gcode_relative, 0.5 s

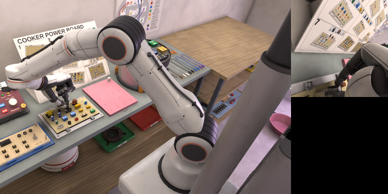R 636 121 38, -24 -31 -92, 67 -74 7, 1, tips 21 51 176, 23 83 177, 10 64 89, -15 61 79, -31 59 72. Base. Camera -111 488 780, 49 -60 -64, -69 -71 15

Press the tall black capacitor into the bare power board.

G91 G1 X-0.6 Y-1.2 Z6.2 A0.0 B0.0 C0.0 S0.0
M100 (thumb) -1.6 -14.0 4.0
M100 (index) -2.0 12.0 3.1
